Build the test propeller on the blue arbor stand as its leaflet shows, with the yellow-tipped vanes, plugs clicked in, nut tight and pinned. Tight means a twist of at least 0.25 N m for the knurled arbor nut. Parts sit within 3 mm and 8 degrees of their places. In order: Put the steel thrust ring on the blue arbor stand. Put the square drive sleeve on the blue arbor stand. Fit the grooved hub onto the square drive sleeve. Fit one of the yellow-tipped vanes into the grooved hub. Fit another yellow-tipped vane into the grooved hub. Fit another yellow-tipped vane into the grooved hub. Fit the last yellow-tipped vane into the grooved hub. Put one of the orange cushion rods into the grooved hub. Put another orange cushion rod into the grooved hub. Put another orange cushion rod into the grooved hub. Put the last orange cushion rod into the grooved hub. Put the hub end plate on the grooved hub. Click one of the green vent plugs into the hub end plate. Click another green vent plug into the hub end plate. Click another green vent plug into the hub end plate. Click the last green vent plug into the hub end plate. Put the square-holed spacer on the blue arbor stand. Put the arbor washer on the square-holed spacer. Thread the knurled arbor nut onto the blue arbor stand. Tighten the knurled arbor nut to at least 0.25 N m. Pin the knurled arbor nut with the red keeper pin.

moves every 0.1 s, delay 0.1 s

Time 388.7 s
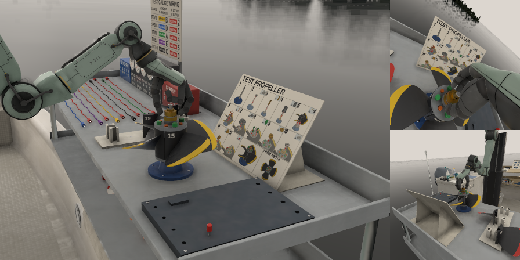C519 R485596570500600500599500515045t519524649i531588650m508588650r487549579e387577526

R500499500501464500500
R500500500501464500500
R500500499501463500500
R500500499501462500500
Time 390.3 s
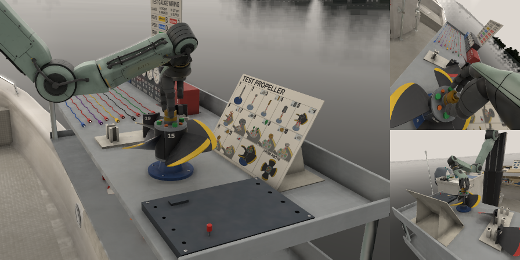C519 R484596569500600500482500598043t519525649i531586650m508587650r487549579e414563522

Rt500505500i500494500m500495501
Rt500500499i500494500m500495501
Ri500494500m500495500
R500500501t501504499i500498499m500498499
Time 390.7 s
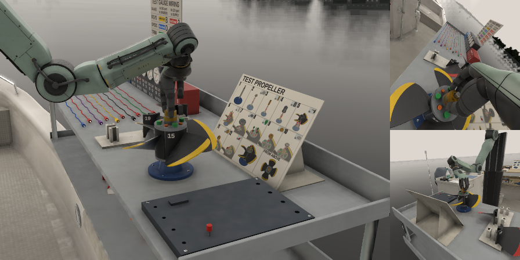C519 R484596569500600500482500598033t519528649i531579650m508581651r487549579e414563522

Rt502522495i499492497m499491496r500500498
Rt504538488i498485494m499485493r500500496
Rt505546482i497480493m499481491
R500499501500505500500t505544483m499480491r500500497
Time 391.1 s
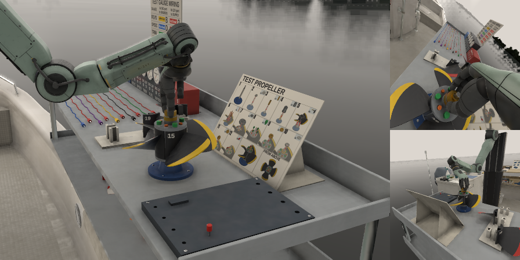C519 R484596569500600500482500598028t520530648i531576649m508579650r487549577e414563523

R500499502500513500500r500500497
R501499502500512500500r500500497
R501499501500506499500t507543482r500501497
Rt509543482m499479491r500501497
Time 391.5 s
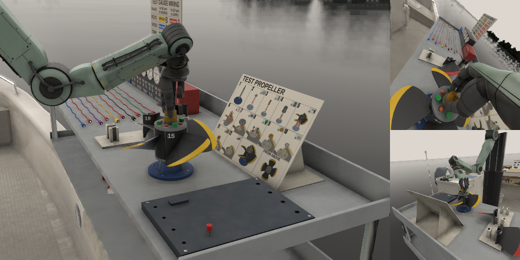C519 R484596569499600500494500600027t516531648i531574649m508580650r487549573e411566522

hold
Rr500501497
R502500502500507500500
R503500501500515500500
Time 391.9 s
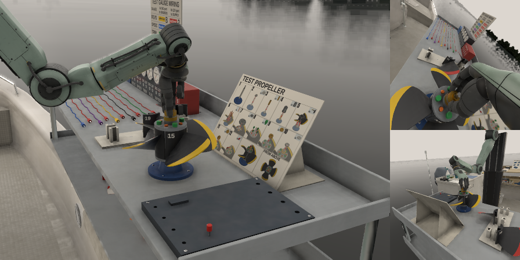C519 R484596569500600500495500600027t516531648i531574649m507580650r487550570e411566522

R503499501500519500500t511543482r500501498
R504500501500520499500
R504500501500521499500
R503499501500521499500t515543482m500478490
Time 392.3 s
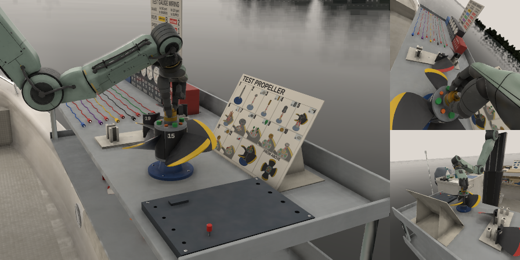C519 R484596569499600500519500598026t513532648i532574649m507580650r487552567e405569521

R503499501500521499500
R503499500500521499500t520542483m499477490
R503499500500521499500
R504499500500521500500t524543483
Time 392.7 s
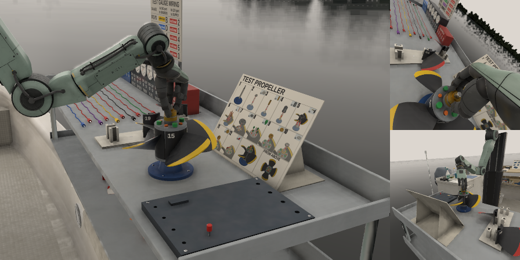C519 R484596570500600501546500589025t507533647i532573649m509581650r487552567e398573521

R504499499500518500500
R501500500500499500500t526543482i495483493
Rt528543482m499476489
hold
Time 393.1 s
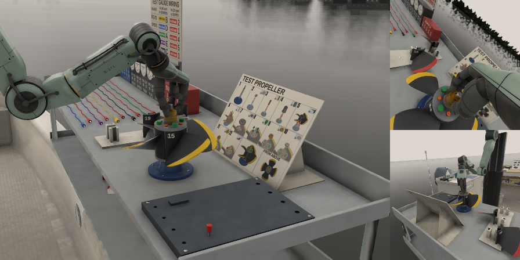C519 R484596570499600501558500582025t507533647i532573649m508581650r487552567e396574521

hold
Rt527544481i496481492
hold
R500500500500508500500
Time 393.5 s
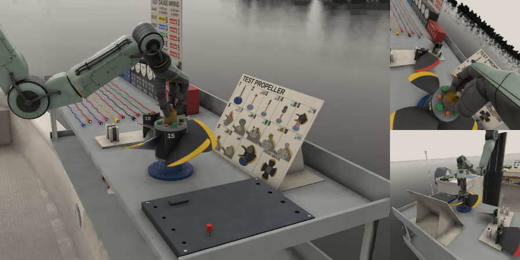C519 R484596570499600501555500583026t509532647i532574649m509581650r487552567e396574521

R500500500500514500500
R501500500500513500500
Rt490525489i497486495m498480492
Rt488512495i498484495m498480492
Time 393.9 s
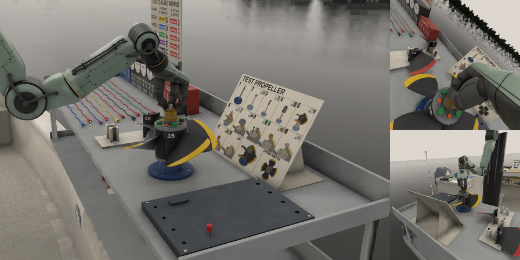C519 R484596572499600501565499576000t537560638i530569647m509576648r487552567e394575521

Rt489513495
Rt490514494i498482494m499480492
R498499492499507500500t490515493i497480493m500479491
R499499492499515500500t491516492m500478491
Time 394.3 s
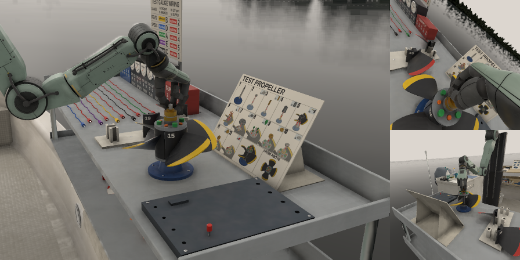C519 R484596572499600502566499575000t535561640i530569649m507574649r487552567e394575521

R499500492499519500500t491518491i496479492m499477490
R498500492499520500500t491519490i496478491m498476489
R498501492499520500500
R497502492500520500500t491519490m500475488
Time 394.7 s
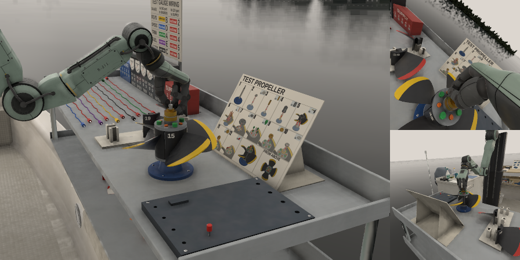C519 R485596572500600502582499557000t534560641i530569650m507574651r487552567e390576523

R496502493500520501500t490520490i495477491
R495502494499520501500i494477490
R495502494498520501500t490521489m492474488
R495502494499520501500i494476490
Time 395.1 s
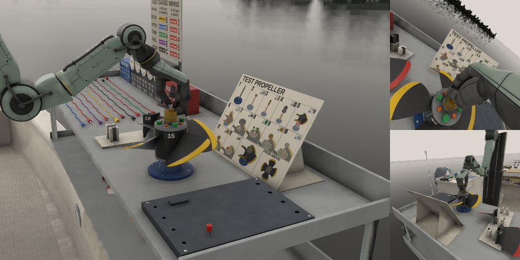C519 R486596572500600503595499531000t535560642i532569651m514574651r487552567e388577524

R495502493499520501500t492522488i498476489
R494502492499520501500
R493501491499515501500i499477490m493475488
hold
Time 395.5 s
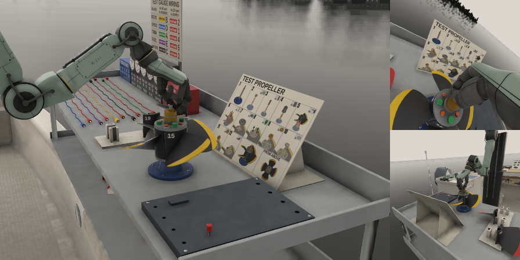C519 R486596572501600503600499503000t532561642i528567650m514573651r487552567e387577527

R492502493498502501500t492521488m493473486
Rt493522488i486477491m496471486
Ri487478490
Ri488477490
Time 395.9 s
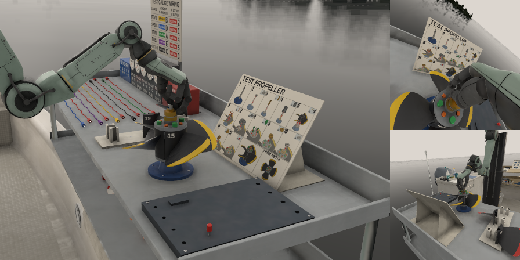C519 R486596573502600502600498498000t528562642i538567651m508574652r487552567e387576528

Ri491474488m499471485
R497498496500500500500i488477490
Ri490475489
R495499495t503519489i499471488
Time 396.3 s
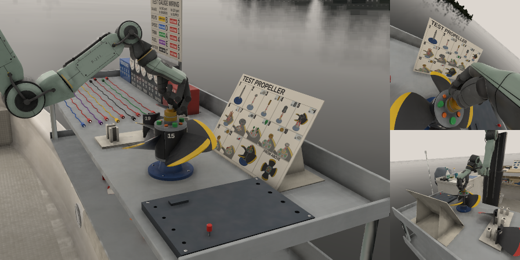C519 R487595574503600502600497499000t521564641i526571652m508571652r487552567e388576529

hold
R494499497t503519489i492480491m497474486
R495497498t503517490i493486493m498475486r500501499
R498493499t502511494i495489496m498478489r500501498
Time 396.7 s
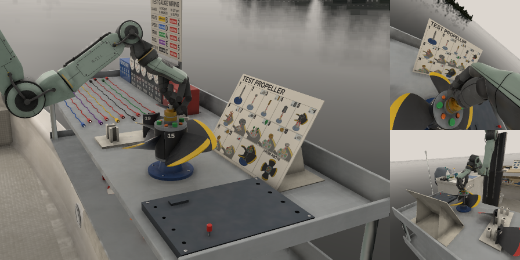C519 R487595573503600503600497499000t520565641i532558648m509571652r487552567e388576529

R500486500t505519488i495484492m497473485
R500474501r499500500
R500471502t506522487i495484492r500500501
R501479502500500500500t507523487m496474486
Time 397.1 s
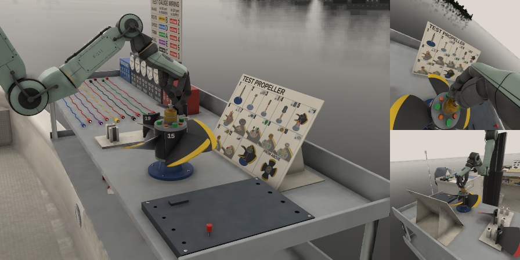C519 R487589573502600502600498498000t518563642i530557648m510569652r486552565e391575531

R501488501
Ri497484492
R500499499t507521488i499485493m497476487
Rt505515491i499489495m497480489r499501498
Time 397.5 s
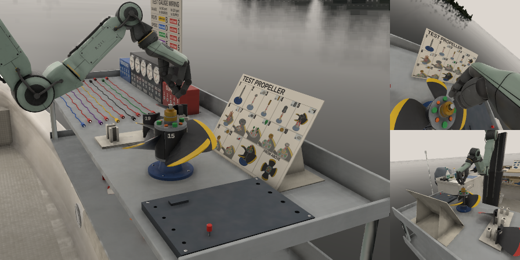C519 R488582574503600502600497498000t516563642i528557648m510569652r487552566e394573532

Rt504509495i500494498m497483492
Rt504502499i504497500m499487494r500501497
Rt501495501i501503502m500492496
R501500501t500488503i502506502m502497498
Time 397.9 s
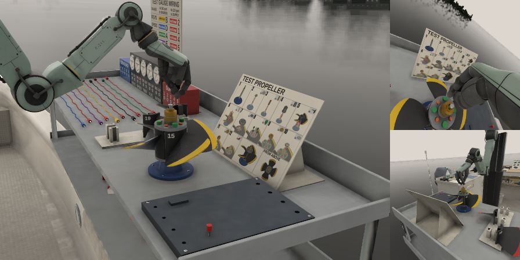C519 R488582574502600502600498498000t517561642i531555648m505567652r486553565e394573532

Rm501497499r500500502
Rr500499505
Rt500492503i502506502r500498506
Ri502506502r500498505
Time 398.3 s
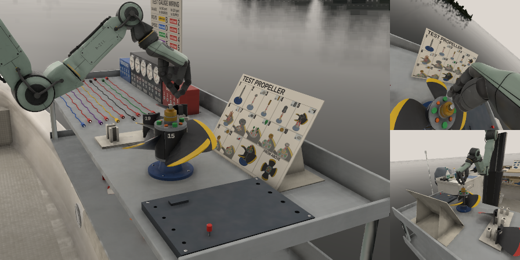C519 R488582574502600502600498498000t516556643i531556649m507565651r486552566e394573532

Ri502504501m500499500r500499503
Rt500494502i504513503m500497497
Rt499476505i502525505m499488483r500499502
Rt500460505i498549504m499484461r500499504
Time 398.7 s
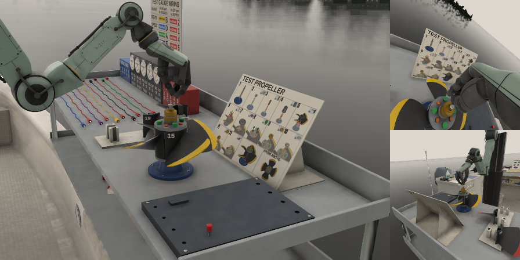C519 R488582574502600502600498498000t516549645i533559650m507564651r486550571e394573532

Rt502446500i489555497m502491451r500499506
Ri488540494m501501460r500499507
Rt502477497i492520495
Rt503491499i495510497
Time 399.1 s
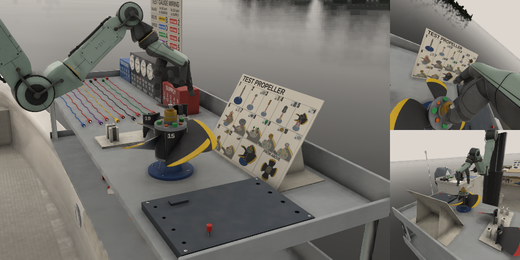C519 R488582574502600502600498498067t518497649i525615652m507550598r487549577e394573532

Rt502495499m500501497
Rt500498499
Rt500499500i499502499
hold
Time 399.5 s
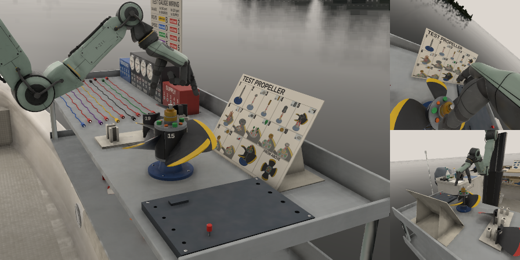C519 R488582574502600502600498498083t520487647i520624649m508553590r487548580e394573532

R500500499t500509502i499493502
R501502494499501500500t500513502i500490502
R503505486498502501500t500514501i500487501
R506510475496502501500t500511500i500489500
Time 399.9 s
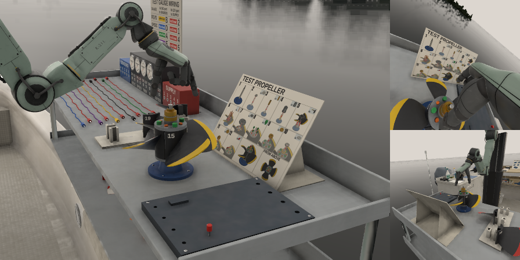C519 R488583573503600502600498498073t520494649i520619650m508553590r487548580e394573532

R508513466494503501500t499509499i499490499
R509514461493504501500t499509500i499490500
R509515459492503501500t500510500i500490500
R509516459492503501500t500511500i500489500
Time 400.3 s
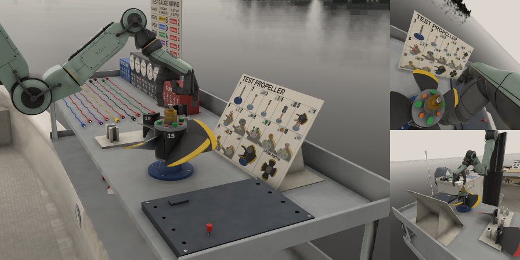C519 R491588559501600494600499493052t519507649i519604650m508553590r487548580e394574528

R510516459492504500500t500510500i500489500
R510515459492504500500t500509500i500489500
R510515459492504501500t500509500i500489500
R509516459492504501500t500510500i501489500
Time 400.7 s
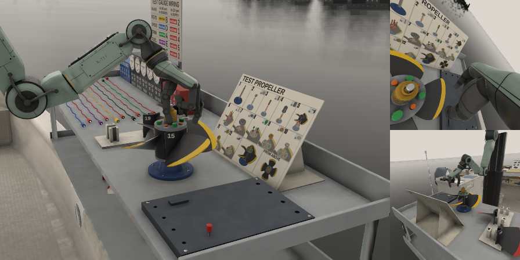C519 R496595540499598482599499488034t519520649i519591650m508553590r487548580e393575523

R510516459493504501500t500510500i500495500
R510515459493504501500t500508500i500495500
R510515459492504501500t500503500i500496500
R509516459492503501500i500498500
